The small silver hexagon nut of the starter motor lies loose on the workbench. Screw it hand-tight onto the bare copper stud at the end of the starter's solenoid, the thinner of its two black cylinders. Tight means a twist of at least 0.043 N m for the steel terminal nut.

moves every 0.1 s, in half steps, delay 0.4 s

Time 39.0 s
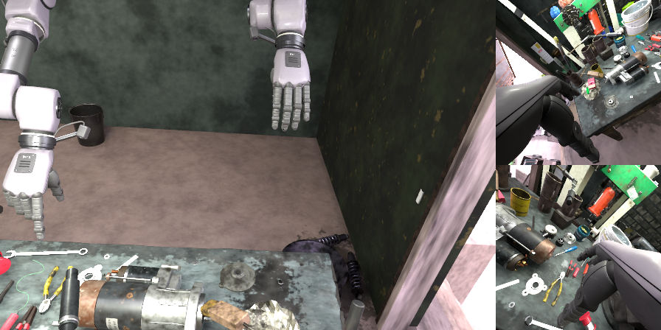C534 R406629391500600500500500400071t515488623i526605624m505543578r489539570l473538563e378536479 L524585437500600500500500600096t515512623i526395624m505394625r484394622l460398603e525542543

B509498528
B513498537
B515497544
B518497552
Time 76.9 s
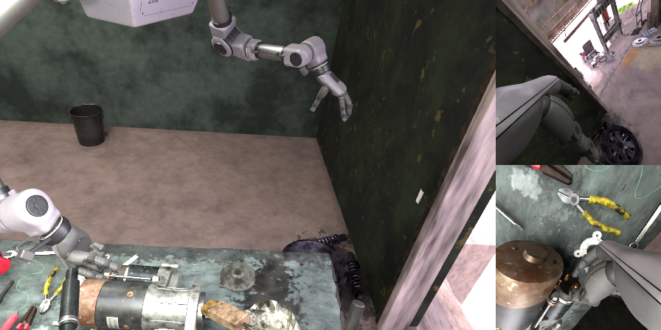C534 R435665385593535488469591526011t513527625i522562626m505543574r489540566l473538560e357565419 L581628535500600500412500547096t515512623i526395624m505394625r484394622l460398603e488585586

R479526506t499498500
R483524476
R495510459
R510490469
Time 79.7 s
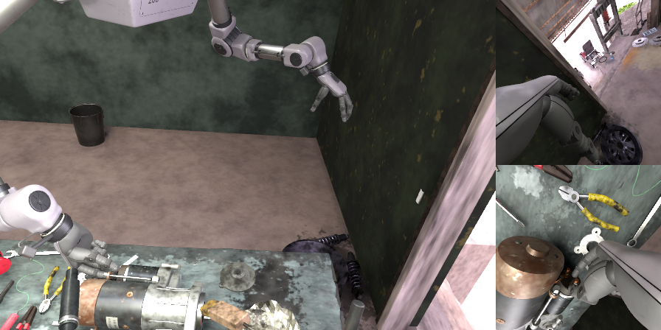C534 R436663386593535488468591526005t517532624i522562626m505543574r489540566l473538560e356564418 L581628535500600500412500547096t515512623i526395624m505394625r484394622l460398603e488585586

hold
R501500492t499499500
R502500484t499499500
R508494487
R514488498500502498500
R512488521
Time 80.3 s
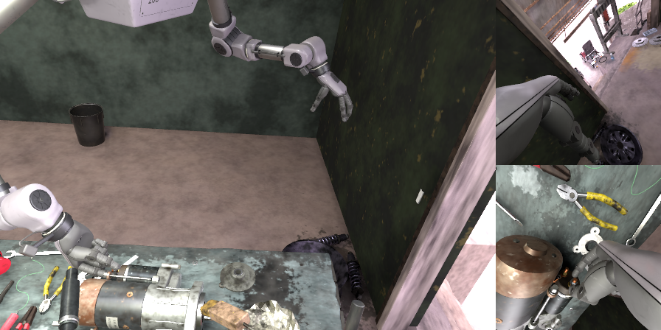C534 R436663387593535488468591526005t515532624i522562626m505543574r489540566l473538560e356564418 L581628535500600500412500547096t515512623i526395624m505394625r484394622l460398603e488585586

R504494539500500500500
R491512529
R481528506
R485524476
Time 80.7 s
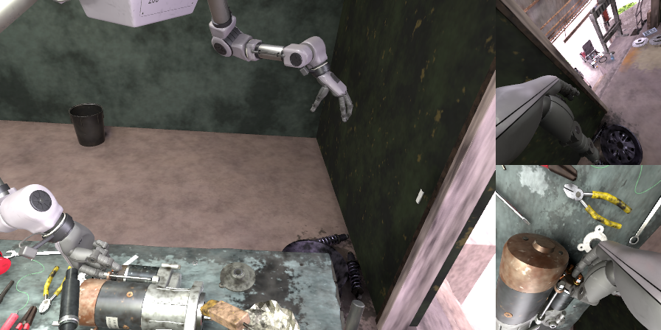C534 R437661385593535487469591526006t515532624i522563626m505543574r489540566l473538560e356563416 L581628535500600500412500547096t515512623i526395624m505394625r484394622l460398603e488585586

R495510459
R508488467t504504500
R519474492t506506500
R520476522t504503500
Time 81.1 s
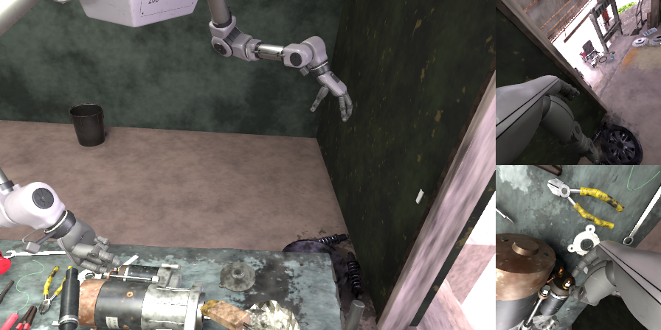C534 R435665389593535488469591526008t513529624i522562626m505543574r489540566l473538560e355565421 L581628535500600500412500547096t515512623i526395624m505394625r484394622l460398603e488585586

R514488538t501500500
R495510528t500499500
R479528504t499499500i500497499
R485524476
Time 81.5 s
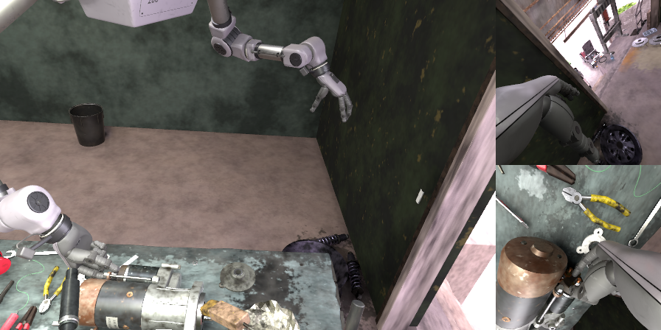C534 R437661386593535488469591526007t516532624i522565626m505543574r489540566l473538560e356563417 L581628535500600500412500547096t515512623i526395624m505394625r484394622l460398603e488585586

R494508461
R510488469i500501500
R521476490t505506499
R520478520t503503499
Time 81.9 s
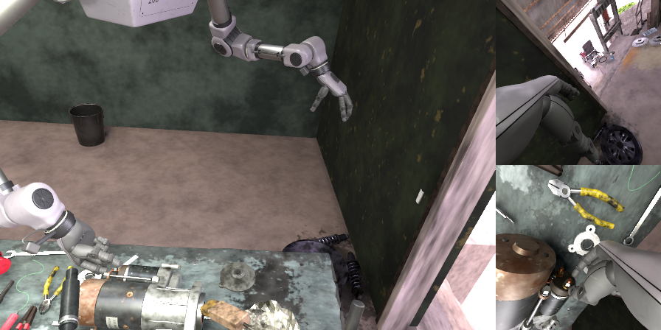C534 R435665388593535488469591526010t512527625i522561625m505543574r489540566l473538560e356566420 L581628535500600500412500547096t515512623i526395624m505394625r484394622l460398603e488585586

R514488538t502500500i500499500
R493510529t500500501
R479526506t499499501i500497500
R485522476t499499500i500499500
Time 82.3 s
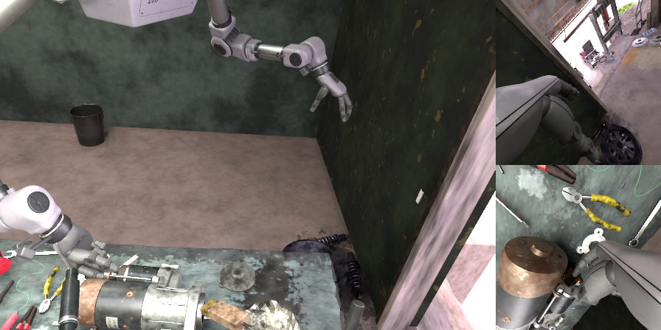C534 R437662386593535488469591526007t516532624i522564626m505543574r489540566l473538560e356563417 L581628535500600500412500547096t515512623i526395624m505394625r484394622l460398603e488585586

R495508459
R508490467
R521476490t505506499
R520478522t503503500
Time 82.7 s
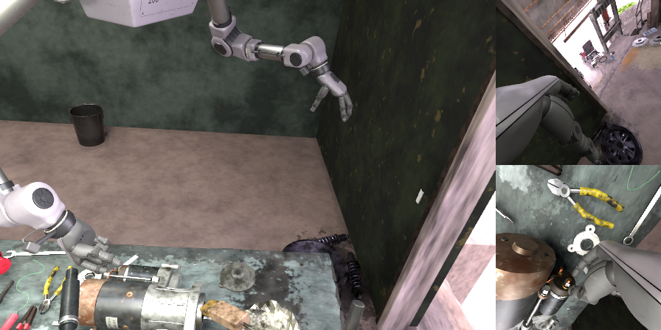C534 R435665389593535488469591526009t514529625i522562626m505543574r489540566l473538560e356565421 L581628535500600500412500547096t515512623i526395624m505394625r484394622l460398603e488585586

R516486538t501500500
R495510528t500499500
R479526504t499499500i500497499
R483524476i500499500
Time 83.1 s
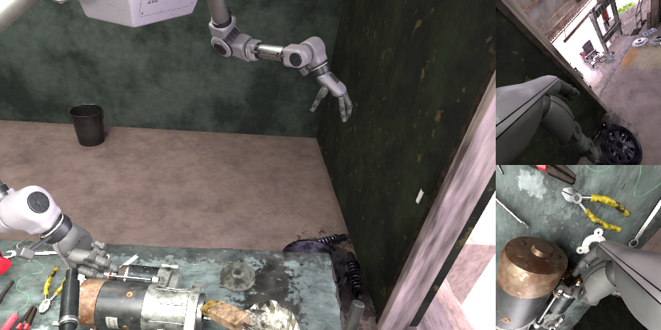C534 R437662386593535488469591526007t516532624i522564626m505543574r489540566l473538560e356563417 L581628535500600500412500547096t515512623i526395624m505394625r484394622l460398603e488585586

R494510461
R510490469i500501500
R521474490t506507500
R520476520
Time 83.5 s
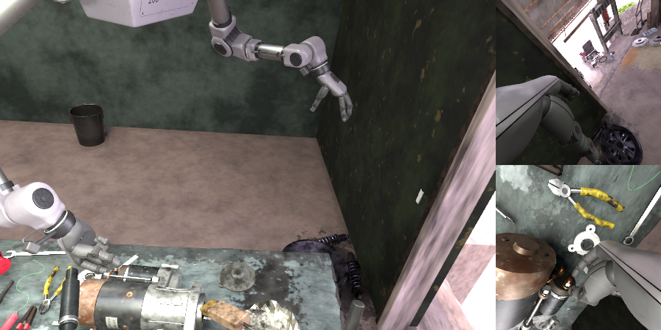C534 R435665388593535488469591526010t512527625i522561625m505543574r489540566l473538560e356566420 L581628535500600500412500547096t515512623i526395624m505394625r484394622l460398603e488585586

R514488538i500498500
R495510530t500499500
R479526506i500497500
R485522476t499499500
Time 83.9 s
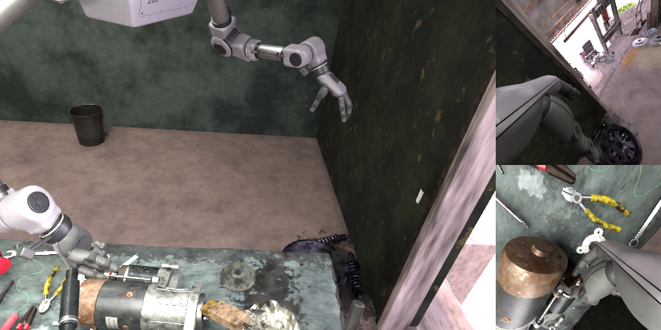C534 R437661386593535488469591526007t516532624i522565626m505543574r489540566l473538560e356563417 L581628535500600500412500547096t515512623i526395624m505394625r484394622l460398603e488585586

R497508459
R510490467t503504499
R521476490t506506499
R522476521
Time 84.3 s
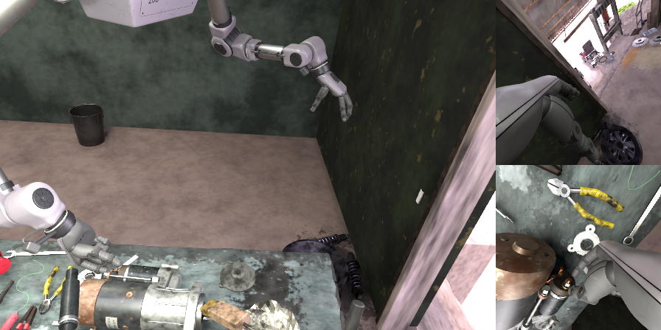C534 R435665389593535488469591526009t514528625i522562626m505543574r489540566l473538560e356565421 L581628535500600500412500547096t515512623i526395624m505394625r484394622l460398603e488585586

R516486538i500498499
R495510528t500499500
R479526504t499499500i500497498
R485524476i500499500
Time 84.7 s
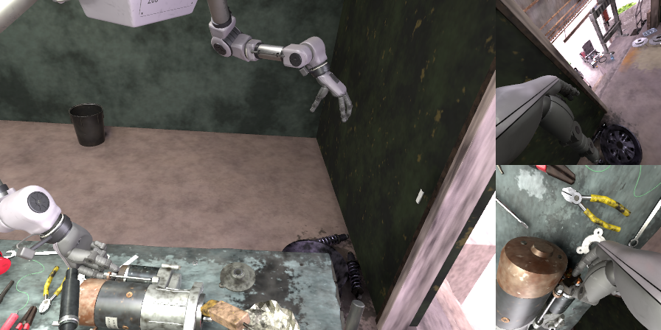C534 R437662385593535488469591526006t515532624i522563626m505543574r489540566l473538560e356564417 L580628535500600500412500547096t515512623i526395624m505394625r484394622l460398603e488585586

R494510461
R501496470i500501501
R507486491t506506500
R509488509t504506500
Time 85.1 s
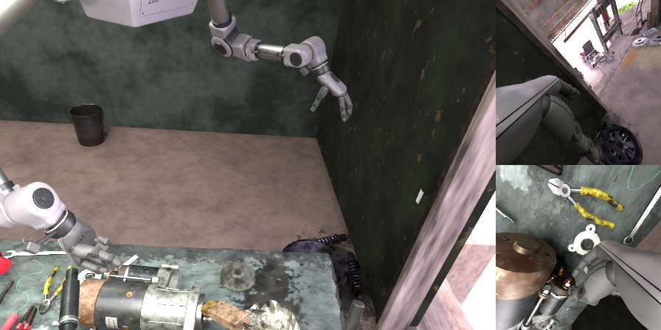C534 R435665388593535488469591526010t512527625i522561625m505543574r489540566l473538560e356566420 L581628535500600500412500547096t515512623i526395624m505394625r484394622l460398603e488585586

R505496513t502503500
R503498510
R503500508
Rt499500500
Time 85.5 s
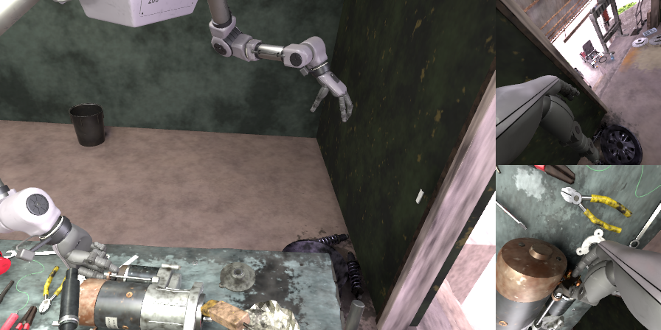C534 R436663385593535488469591526006t517532624i522562626m505543574r489540566l473538560e356564418 L581628535500600500412500547096t515512623i526395624m505394625r484394622l460398603e488585586

Rt498500500
Rt498499500
Rt497499500
hold
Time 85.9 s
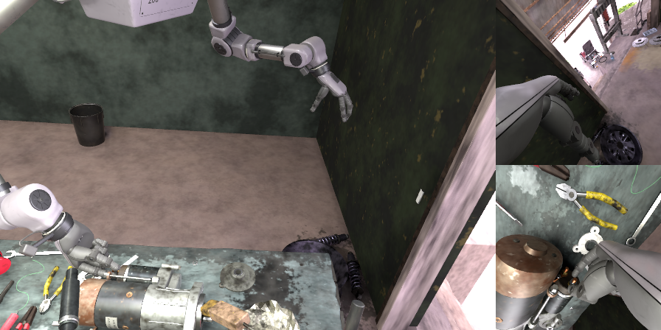C534 R436663387593535488469591526005t517533624i522562626m505543574r489540566l473538560e356564418 L581628535500600500412500547096t515512623i526395624m505394625r484394622l460398603e488585586

hold
R503500490t499499500
R504500482500502502500t499498500
R510494485
R517490496
R518488520t501496501
R508494537t501498500
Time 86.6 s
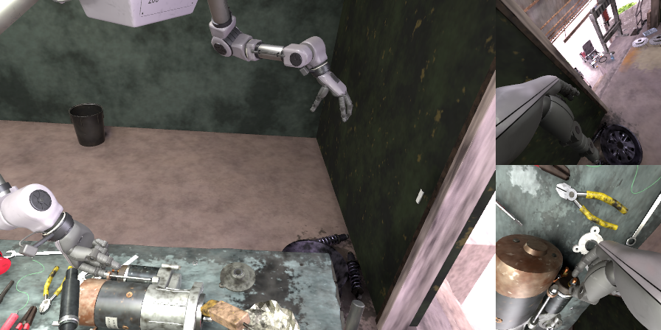C534 R436663386593535488469591526005t514533624i522562626m505543574r489540566l473538560e356564418 L581628535500600500412500547096t515512623i526395624m505394625r484394622l460398603e488585586

R491512529t501500500i500497499
R481526506i500497499
R485522476
R493510459
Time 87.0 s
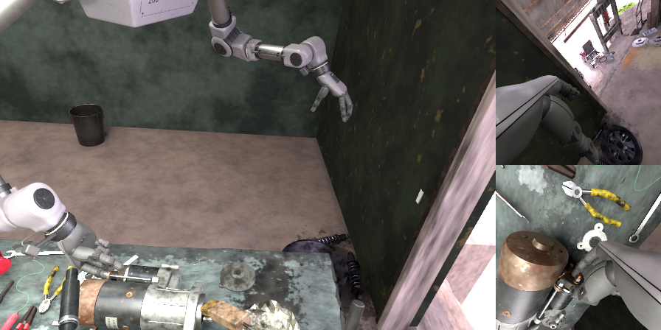C534 R438661387592536487469591526009t514530624i522565627m505543574r489540566l473538560e355563418 L581628535500600500412500547096t515512623i526395624m505394625r484394622l460398603e488585586

R510490469t503504500i500501500
R523476491t506506500
R524478519t505503500
R516488534t504498501
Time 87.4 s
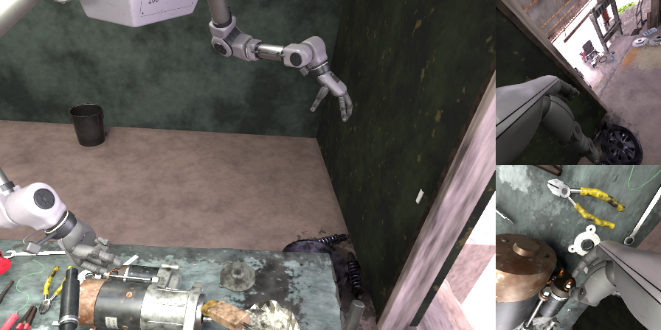C534 R435665387593535487469591526011t511527625i522561625m505543574r489540566l473538560e357565419 L580628535500600500412500547096t515512623i526395624m505394625r484394622l460398603e488585586

R503508528t500495501
R483526506t499497501
R483524476500500500500t498498500
R495510459
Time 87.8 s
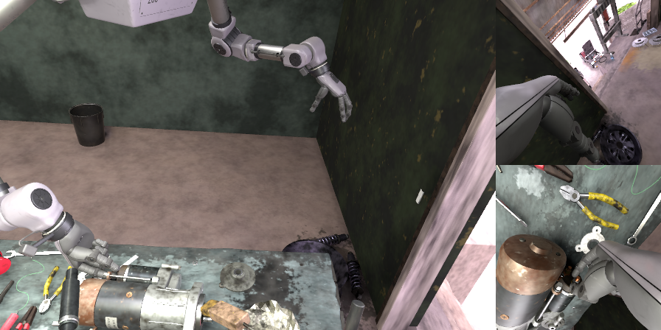C534 R437662386592536487468591526002t517537623i522563626m505543574r489540566l473538560e355563417 L580628535500600500412500547096t515512623i526395624m505394625r484394622l460398603e488585586

R512490467
R523474489t506506499
R524476519t506504500
R516488536
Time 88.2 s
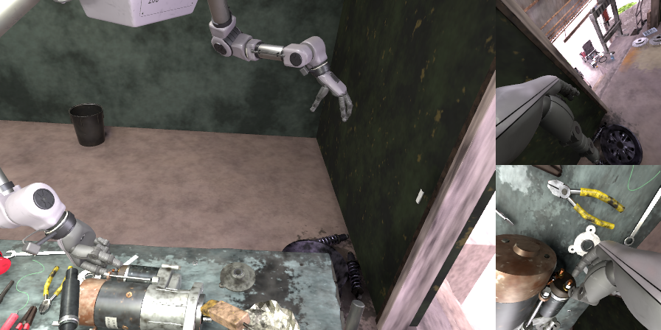C534 R435665387593535487469591526011t510526625i522562625m505543574r489540566l473538560e357566419 L580628535500600500412500547096t515512623i526395624m505394625r484394622l460398603e488585586

R495510530t501500501
R479526506t499498500
R483524476t498498500
R495510459
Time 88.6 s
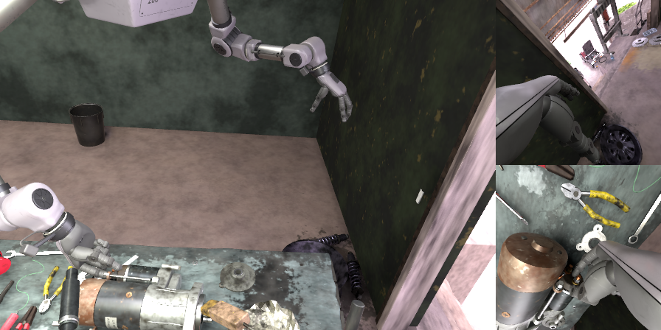C534 R438661387593535487469591526007t516533624i522565626m505543574r489540566l473538560e355563418 L581628535500600500412500547096t515512623i526395624m505394625r484394622l460398603e488585586

R512490467
R523476489t507506499
R524476519t506503500
R516486536t504498501
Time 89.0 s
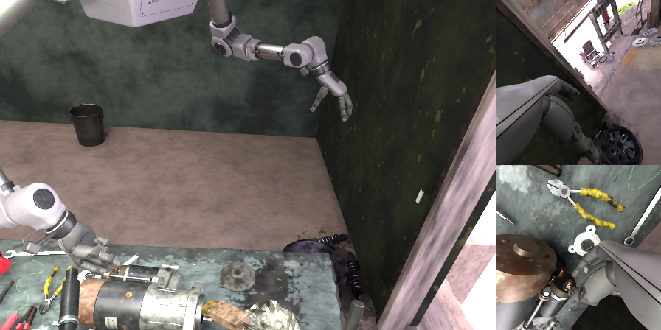C534 R435665387593535487469591526011t510526625i522562625m505543574r489540566l473538560e357566419 L581628535500600500412500547096t515512623i526395624m505394625r484394622l460398603e488585586

R501510528t501496502
R483526506t499498501
R483522476t498499500
R493510457
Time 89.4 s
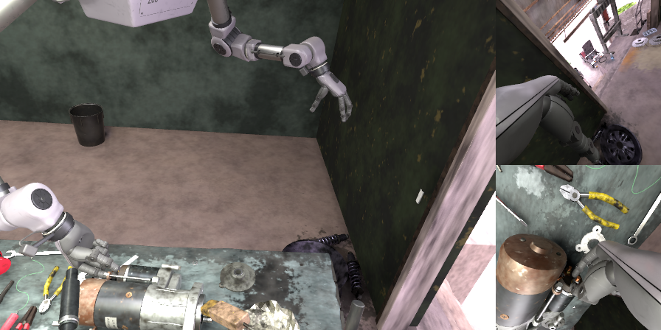C534 R438661387593536487469591526005t517534623i522565626m505543574r489540566l473538560e355563418 L580628535500600500412500547096t515512623i526395624m505394625r484394622l460398603e488585586

R512490467
R523476491t506506499
R524476519t505503500
R516488534t503498501
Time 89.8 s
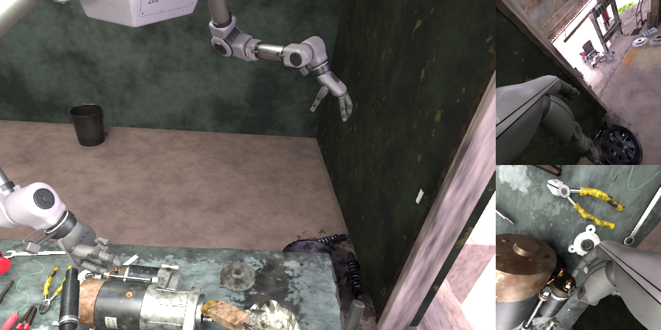C534 R435665387593535487469591526011t511527625i522562625m505543574r489540566l473538560e357566419 L581628535500600500412500547096t515512623i526395624m505394625r484394622l460398603e488585586

R501510528t500496502
R481526506t499498501
R483522476t498498500
R495510459
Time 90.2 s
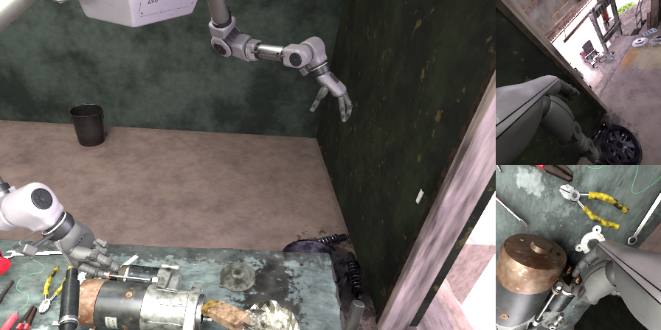C534 R438661387592536487469591526005t516534623i522565626m505543574r489540566l473538560e355563418 L580628535500600500412500547096t515512623i526395624m505394625r484394622l460398603e488585586

R512490467t503504499
R523474489t507506499
R524476517t506503500
R516488536t504498501
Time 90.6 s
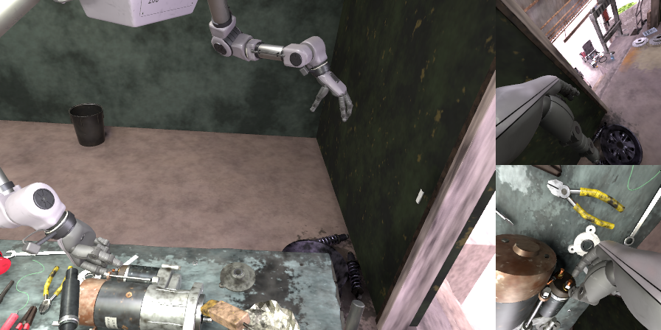C534 R435665387593535487469591526011t510527625i522562625m505543574r489540566l473538560e357566419 L580628535500600500412500547096t515512623i526395624m505394625r484394622l460398603e488585586

R499510528t502497501
R481526506t499498501
R483522476
R493510459t498501500
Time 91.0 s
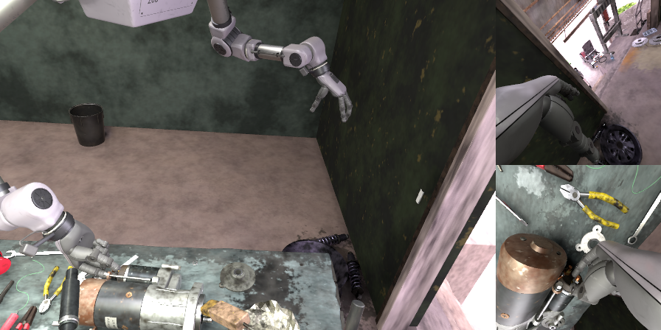C534 R437661386592536487469591526004t516534623i522564626m505543574r489540566l473538560e356563417 L580628535500600500412500547096t515512623i526395624m505394625r484394622l460398603e488585586

R504496468t502504499
R511488489t506506499
R511490507t505505499
R509496513
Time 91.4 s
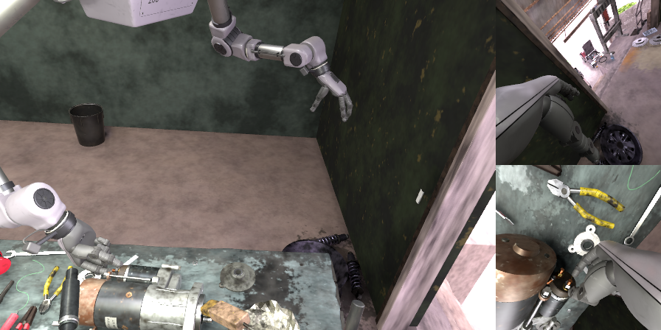C534 R435665387593535487469591526011t511527625i522562625m505543574r489540566l473538560e357566419 L581628535500600500412500547096t515512623i526395624m505394625r484394622l460398603e488585586

R507498511t501502500
Rt499501500
hold
Rt498501500
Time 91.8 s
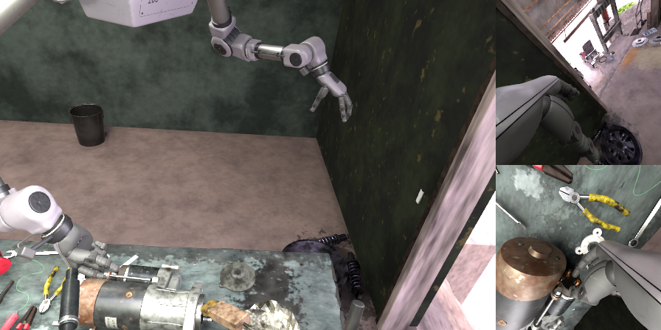C534 R436663386593535487469591526006t517532624i522562625m505543574r489540566l473538560e356564418 L580628535500600500412500547096t515512623i526395624m505394625r484394622l460398603e488585586

Rt497500500
hold
Rt497500500
Rt497500500
Rt497499500
R505500492500500500500
R506500485
